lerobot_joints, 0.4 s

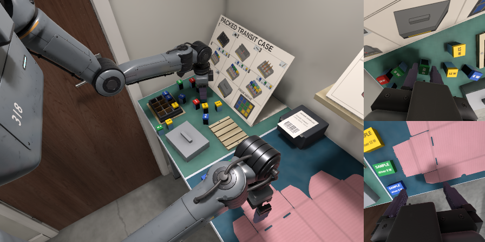R joints -2 -1 -10 103 -5 -102 15, 414 -168 134, 0 0 -100, 0 -100 0, 94. L joints 19 4 11 63 -2 -83 -35, 527 349 45, 0 0 -100, -42 -91 0, 34. Torso joints 596. Base. Camera 239 -351 739, 15 64 -75, 92 -37 -13
{"right_j1.pos": -1.7, "right_j2.pos": -0.7, "right_j3.pos": -10.1, "right_j4.pos": 103.4, "right_j5.pos": -4.7, "right_j6.pos": -101.9, "right_j7.pos": 14.7, "right_grip.pos": 100, "left_j1.pos": 19.4, "left_j2.pos": 4.4, "left_j3.pos": 11.1, "left_j4.pos": 62.9, "left_j5.pos": -2.4, "left_j6.pos": -82.9, "left_j7.pos": -34.7, "left_grip.pos": 36, "t1.pos": 595.8, "forward.pos": 0.0, "left.pos": 0.0, "turn_left.pos": 0.0}

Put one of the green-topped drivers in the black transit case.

{"right_j1.pos": -1.7, "right_j2.pos": -0.7, "right_j3.pos": -10.1, "right_j4.pos": 103.4, "right_j5.pos": -4.7, "right_j6.pos": -101.9, "right_j7.pos": 14.7, "right_grip.pos": 100, "left_j1.pos": 19.5, "left_j2.pos": 4.4, "left_j3.pos": 11.1, "left_j4.pos": 62.5, "left_j5.pos": -2.4, "left_j6.pos": -82.6, "left_j7.pos": -34.7, "left_grip.pos": 17, "t1.pos": 595.8, "forward.pos": 0.0, "left.pos": -0.2, "turn_left.pos": 0.0}
